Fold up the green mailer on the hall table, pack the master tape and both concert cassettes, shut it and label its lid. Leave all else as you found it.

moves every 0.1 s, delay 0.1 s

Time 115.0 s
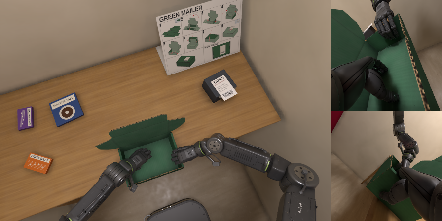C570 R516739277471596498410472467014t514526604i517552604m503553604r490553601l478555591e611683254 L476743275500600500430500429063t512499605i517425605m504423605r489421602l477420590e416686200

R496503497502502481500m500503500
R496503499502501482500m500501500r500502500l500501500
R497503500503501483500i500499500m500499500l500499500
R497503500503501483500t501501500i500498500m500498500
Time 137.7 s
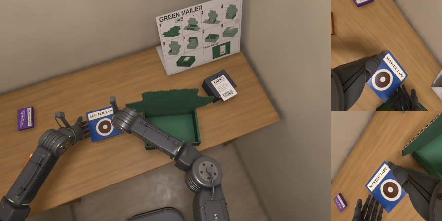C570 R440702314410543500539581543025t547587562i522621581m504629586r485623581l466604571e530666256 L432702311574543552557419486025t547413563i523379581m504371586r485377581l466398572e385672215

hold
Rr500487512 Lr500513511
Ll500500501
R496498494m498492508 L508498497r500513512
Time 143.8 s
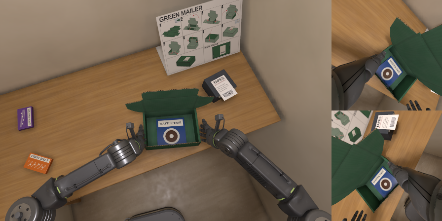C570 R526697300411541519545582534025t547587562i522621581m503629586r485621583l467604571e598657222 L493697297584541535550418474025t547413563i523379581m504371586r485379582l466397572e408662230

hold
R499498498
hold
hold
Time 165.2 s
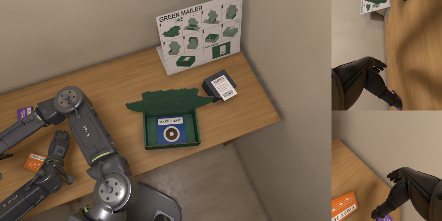C570 R337703272494597523403500476081t513490603i518589604m503589605r490590602l477588586e421657310 L389714288442577527465507406080t513511603i518411604m503410605r489410602l477413586e361662195

B510499528
B507499518
hold
hold
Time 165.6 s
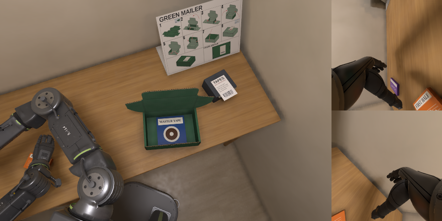C570 R328703264493597523405500469081t513490603i518589604m503589605r490590602l477588586e412657309 L379714284440577523472507404080t513511603i518411604m503410605r489410602l477413586e358662191

hold
hold
hold
hold
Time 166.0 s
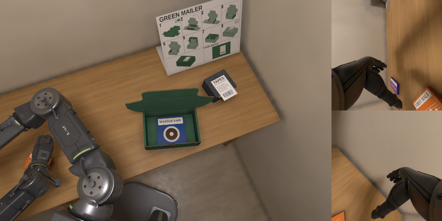C570 R329703265493597523405500469081t513490603i518589604m503589605r490590602l477588586e412657309 L379713284440577523472506404080t513511603i518411604m503410605r489410602l477413586e358662191

hold
hold
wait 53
R501501502
R501509519500500499500
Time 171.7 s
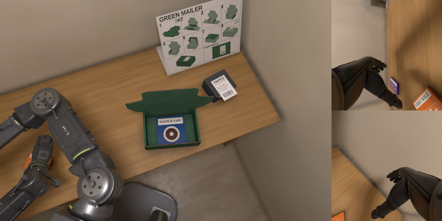C570 R328703265493597523405500469081t513490603i518589604m503589605r490590602l477588586e412657309 L379714284440577523472506404080t513511603i518411604m503410605r489410602l477413586e358662191

R501518539499500497500
R501525556
R502529563499499497500
R502530565
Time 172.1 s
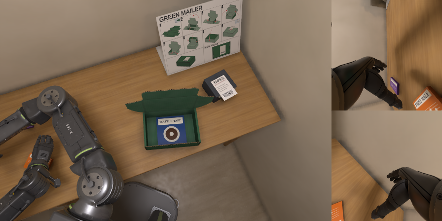C570 R329710279495598522405503468081t513490603i518589604m503589605r490590602l477588586e418659313 L379714284440577523472506404080t513511603i518411604m503410605r489410602l477413586e358662191

R502531565500500499500 L499500498499500499500
R502530565500502500500e515508507 L490507494491500494500e498504496
R502530565e512508505 L479515491483501488500e496508490
R502530566501503502500e509509503 L469522487479501480500e495515485
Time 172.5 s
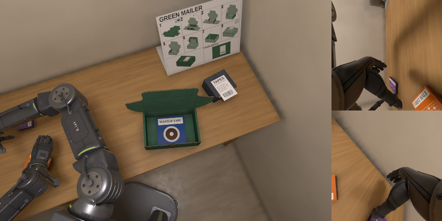C570 R329719300497598521405503469081t513490603i518589604m503589605r490590602l477588586e423662316 L377716283444581517472500404080t513511603i518411604m503410605r489410602l477413586e358663190

R502531566502504503500 L465525486480501474500e496521482
R503531566502505503500 L463527484485500470500e497524481
R503529562502506504500 L463527483490498467500
R503520545502505503500 L462527482497495466500
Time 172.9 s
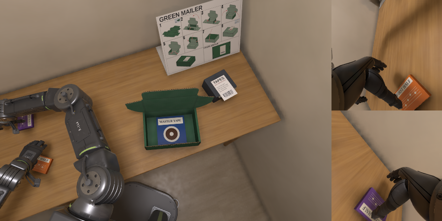C570 R329729321495597522404501473081t513490603i518589604m503589605r490590602l477588586e425666316 L366725278470595499470490405080t513511603i518411604m503410605r489410602l477413586e357669184

R502511525 L463526482502493468500
L473519486504494477500
L485511491503496487500
hold
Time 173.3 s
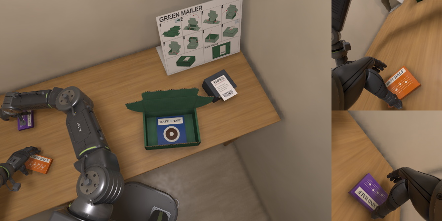C570 R330732327494597523403500476081t513490603i518589604m503589605r490590602l477588586e425668316 L357732274499600500474500403080t513511603i518411604m503410605r489410602l477413586e357676179

hold
hold
hold
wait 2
L501499498
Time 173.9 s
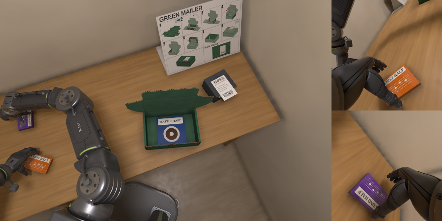C570 R330732327494597523403500476081t513490603i518589604m503589605r490590602l477588586e425668316 L357732274500600500475500403080t513511603i518411604m503410605r489410602l477413586e357677179

R500498497
hold
hold
hold
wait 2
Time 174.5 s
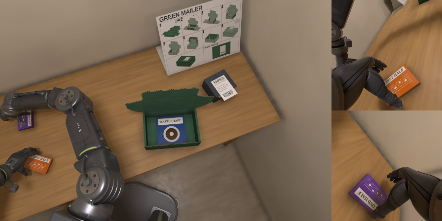C570 R329732327494597523403500476081t513490603i518589604m503589605r490590602l477588586e425668315 L357732274500600500475500403080t513511603i518411604m503410605r489410602l477413586e357677178

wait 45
R502510499 L501510497
R502521500 L502521497500501500500
R502530500 L502531497
R501531500 L502532498
R501523499 L501524498
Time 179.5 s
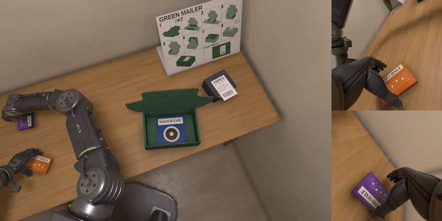C570 R330739327494597523403500476081t513490603i518589604m503589605r490590602l477588586e424672313 L357738273500600500474500403080t513511603i518411604m503410605r489410602l477413586e359681179

hold
hold
Rt500509502i500493501m500497500r500497500l500498501 Lt500493501i500505501m500504500r500503500l500502501
Rt500511502i500488501m500492500r500491500l500494503 Lt500487501i500511501m500509500r500509500l500507503
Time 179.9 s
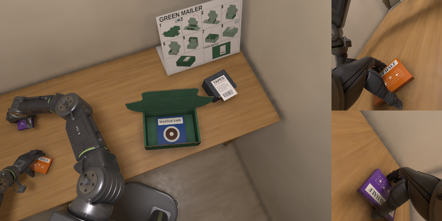C570 R330743327494597523403500476081t513490603i518589604m503589605r490590602l477588586e423673312 L357743273500600500474500403080t513511603i518411604m503410605r489410602l477413586e360683180

Rt500510501m500488500r500487500l500492504 Lt500491501i500513501m500513501r500512500l500510505
Rt500501500i500494500m500489500r500489500 Lt500494500i500505500m500507500r500511500l500505502
Rt500505501m500501500r500495500l500495502 Lt500499500i500499500m500505500r500505500l500502501
Rt500520501i499491501m500501500 Lt500492501i500502500m500501500r500501500l500502501
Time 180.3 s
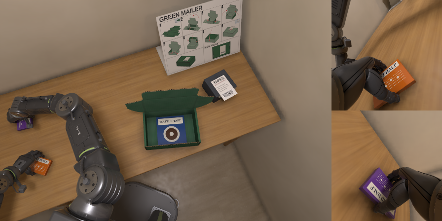C570 R330744327494597523403500476067t513498604i518578605m503578605r490577602l477580590e423673312 L357743273500600500474500403067t513502604i518422605m503422605r489422602l477423591e360683180

Rt501534498i499486501m500497500r500497500 Lt500478500i499510500m500504500r500502500
Rt502536496i499482500m500493500r500495500 Lt501466497i499517500m500507500r500504500
R501499499i500479499m500492500l500499501 Lt501464495i499518500m500510499r500505500
Ri500478499r500493501 Li500519499m500511499r501506500l500501500
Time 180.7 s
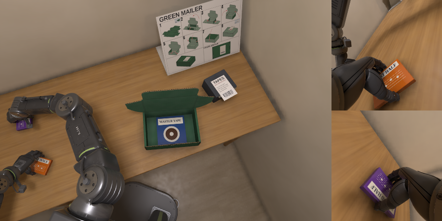C570 R330743327494597523403500476063t513503605i517579605m503580605r489579602l477577591e423673312 L357743273500600500474500403063t513498605i517422605m503422605r489421602l477425592e360683180

hold
Rt501533495
Rr501494500 Lt500467495m501510499
Lt500468496i500518500
Lt499469496i500517500
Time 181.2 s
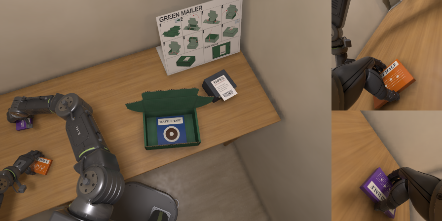C570 R330743327494597524403500476063t513503605i518578605m503579606r489578602l476576591e423673312 L357743273500600500474500403063t514498605i518423605m503422605r489422602l477426592e360683180

Lt499470497m500509500
Lt499471497i499516500
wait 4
R502500499
hold
hold
hold
R501494499 L500493499
R501485499 L501486499
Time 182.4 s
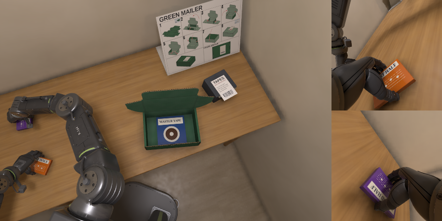C570 R330743328494597524403500476063t513503605i518578605m503579606r490578602l476576591e423673312 L357743273500600500474500403063t513498605i518422605m503422605r490422602l477426592e360683180

R501466499 L501470499e490483497
R501447498 L504458499501500503500
R501434496e509468515 L514452500503500509500
R503429494 L525454501506500517500
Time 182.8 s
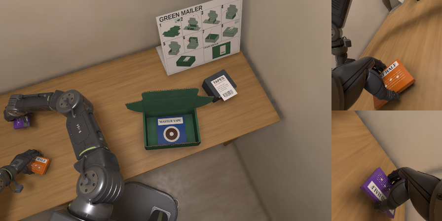C570 R330736328494597523403500476063t513503605i518578605m503579606r490578602l476576591e425670315 L357737273499600500474500403063t513498605i518423605m503422605r490422602l477426592e358679179

R506432484 L535462502509500523500
R511437473 L540469503511501527500
R516448458 L544473504511501529500
R520459448t500533495 L544475505512501530500
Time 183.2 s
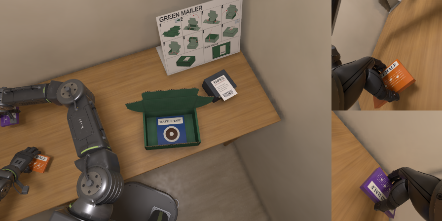C570 R331713323494597524403500476063t513503605i518578605m503579606r490578602l476576591e431658320 L367723275474596509474502404063t513498605i518423605m503422605r490422602l477426592e354672177

R523468440 L544476506512500530500
R525473437 L541477506512500529500
R525474435e503488502 L531482504509500521500
R525475435
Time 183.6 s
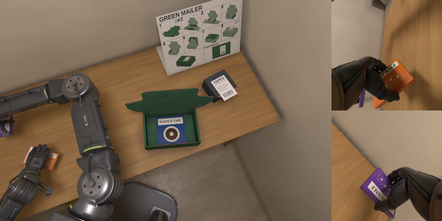C570 R337704307494597524403500476063t513503605i518578605m503579606r490578602l476576591e434655322 L378716277449584519472505404063t513498605i518423605m503422605r490422602l477426592e356673181

R525476434
R524477434
R524476434
R524477438
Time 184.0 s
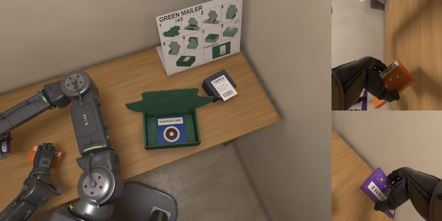C570 R346695285494597524403499476063t512503605i518578605m503579606r490578602l476576591e433652322 L382714277440577523472506404063t513498605i518423605m503422605r490422602l477426592e358674184

R518483454 Lt498470496i500517500r500505501
R511489473
hold
hold
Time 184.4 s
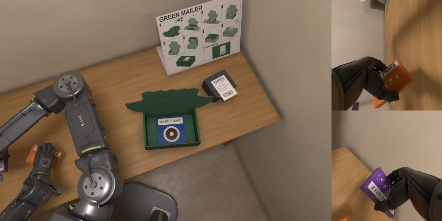C570 R351690272494597524403499476063t512503605i518578605m503579606r490578602l476576591e429651320 L382713277440577523472506404063t511498604i518423605m503422605r489421602l477426592e358674184

Lt501471497i500516500r500504500
hold
Lt501473497i500515500m500509499
B493501495
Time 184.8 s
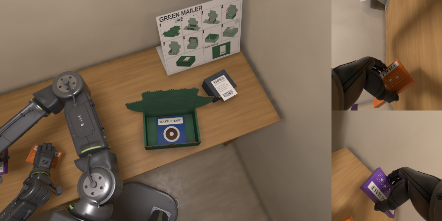C570 R351690271494597523403500476063t512503605i518578605m503579606r490578602l476576591e429651320 L382714278440577523472506404063t511498604i518423605m503422605r489421602l477426592e358674184

B480502485
Lt502473498i499514500m500508499 B466504474
L507497497501500501500t502476499 B454506464
Lt501477499i500512501m500507500 B444508457
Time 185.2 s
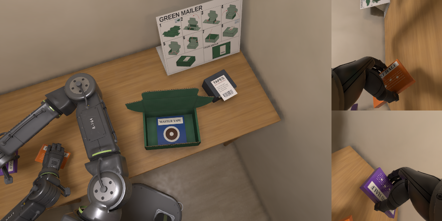C570 R363691273495597523402500481063t512503605i518578605m503579606r490578602l476576591e441650318 L394714277442577525467506406063t512499604i518423605m503422605r489421602l477426592e364674185

Lt500479499m500506500 B438509452
Lt500477499 B436509451
Lt501473498i499515500m500508500r500504500 B438509452
Lt501470497i499516500m500509500r500505500 B443508455
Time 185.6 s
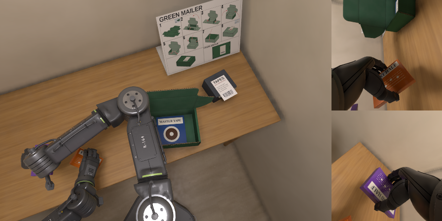C570 R397690271498597524400500494063t512503605i518578605m503579606r490578602l476576591e478651307 L429713272445577534455507411064t512499604i518423606m503422605r489421602l477426592e385674184

Lt501469496i499517499 B451507461
B462505471
B476503482
R497501500 L497500500 B490501491
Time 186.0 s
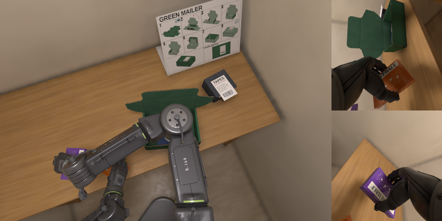C570 R423690267501597524400499505063t512503605i518578605m503579606r490578602l476576591e511651292 L455713264449576539445507416063t513498604i517423605m503422606r489422602l477426592e404674182

Lt500473498i500515500 B498499492
Lt500475498i500514500m501507499 B500497484
Lt499477499i500513501 B499495472
Lt499478499i500512500r501504500 B498494460
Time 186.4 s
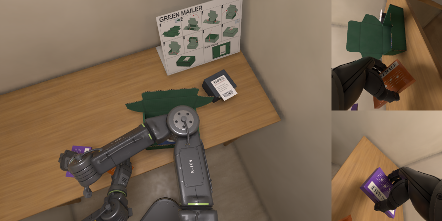C570 R428691272503597524400500510063t512503605i518578605m503579606r490578602l476576591e519651292 L459714268451577541442507419064t513499604i518423605m504422605r489422602l477426592e406674187

Lt499479499m500506500 B498492450
Lt500473498i500513500m500507500 B497491441
Lt500472498i500514500 B496490433
B496489426
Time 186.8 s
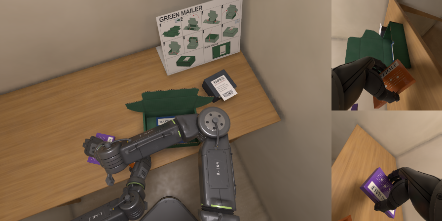C570 R450691284506597523403500526063t512503605i518578605m503579606r490578602l476576591e543651289 L480714275458577549429507430064t513499604i518423605m504422605r490422602l477426592e415674204

Lt500473498i500513500 B496488421
B496487418
B495487417
B495487417
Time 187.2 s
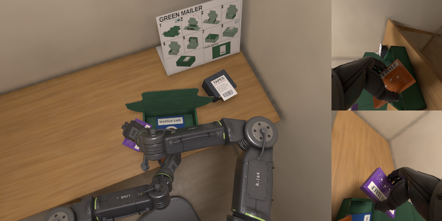C570 R480690295511597522410500545063t512503605i518578605m503579606r490578602l476576591e567651283 L507714280469577556417507445064t513499604i518423605m504422605r490422602l477426592e427674221

B495488419
B496489423
Lt500474498i499513500 B496489428
B497490435
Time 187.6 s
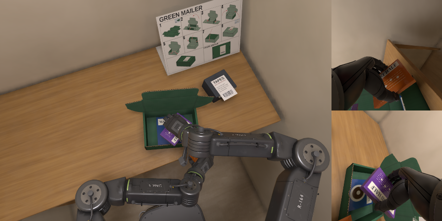C570 R519690299516597518425500566063t512503605i518578605m503579606r490578602l476576591e604651263 L542714278484577562405507468064t513499604i518423605m504422605r490422602l477426592e452674243

B497491443
B498493453
B498495464
B499497475
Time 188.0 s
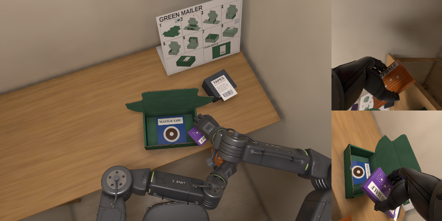C570 R541690297518597516434500576063t512503605i518578605m503579606r490578602l476576591e620651250 L560714273493577564402506482064t513499604i518423605m504422605r490422602l477426592e466674251

B499498487
hold
hold
L496498497500501501500
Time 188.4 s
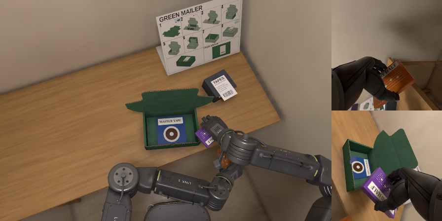C570 R544690297518597516436500577063t512503605i518578605m503579606r490578602l476576591e622651247 L563714272495577564402507484064t513499604i518423605m504422605r490422602l477426592e468674252

L477494490497507505500
L456490482494513511500
L438486475491518514500
R496500499500498499500 L429484472490520516500e436454501
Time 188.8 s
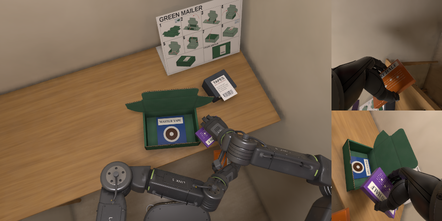C570 R544691297518597516436500577063t512503605i518578605m503579606r490578602l476576591e622651247 L553712268495579561400498494064t513499604i518423605m503422605r490422602l477426592e459669253

R487508503497489497500 L426483470490520516500
R476517507494479495500 L426483471490519515500t501475498
R466526511492470494500 L426485473489516514500
R460530513492465495500 L425487478488513513500
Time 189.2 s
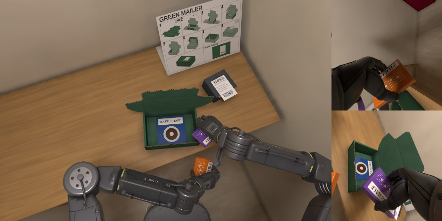C570 R539695299520597514424507565063t512503605i518578605m503579606r490578602l476576591e618652251 L530707259494584554403482516064t513499604i518423605m503422605r490422602l477426592e438655251

R457532514494463497500 L424491490486507512500
R455534514495462500500 L424496504484500510500
R454536514498462503500 L426502519482494507500t500477499i500512501r500504501
R453537515501463506500t502533495r500494500 L428506530480489504500m500506500
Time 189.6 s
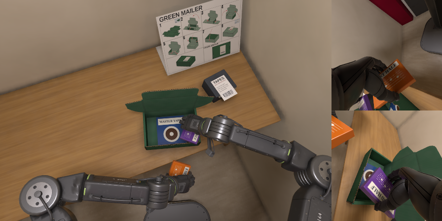C570 R527704303518597514407512534063t512503605i518578605m503579606r490578602l476576591e609655256 L509705257487589544406475524064t513499604i518423605m503422605r490422602l477426592e423648243

R451539515505464509500 L430509537479485499500t499478499i500512500
R453541515507467511500 L431510540479482495500t500475498i500514500m500508499e468506467
R465546512506476509500 L430511541481480491500t500471497i500516499m500509499e473511468
R480550509 L430511540483479488500i500516500e478513472
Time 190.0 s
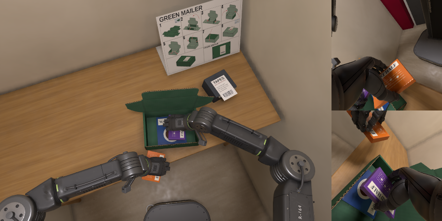C570 R510718309501598522400503493063t513503605i518578605m503579606r490578602l476576591e593667261 L485709270484597517402482512063t513499604i518423605m503422605r489422602l477426592e408648229

R492554505e480529496 L430511540486478485500t500472498i499515500m500508500e481515473
R498553503e483527495 L433511537489479484500t500474498i499514500m500507500r500503500
R500543502501500501500t500532496m500494500e486521495 L451508527493484488500
R501530500 L471504515
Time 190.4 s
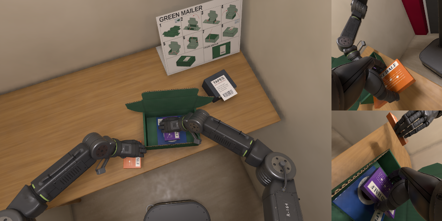C570 R508733311498597523401501489063t513503605i518578605m503579606r490578602l476576591e589674260 L466712280497600502400497494064t513499604i518423605m503422605r489422602l477426592e403652222

R501516499
hold
L501499499
R501500499
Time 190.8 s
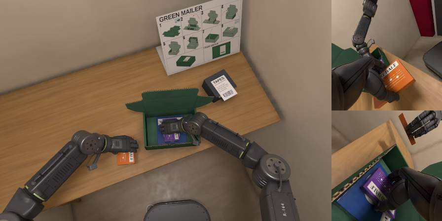C570 R508739311498597524401500489063t513502605i518578605m503579606r490578602l476576591e586678259 L461713283501600500401501489064t513499604i518423605m503422605r489422602l477426592e402653220

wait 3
L502499499
L503499499
L504499500
hold
hold
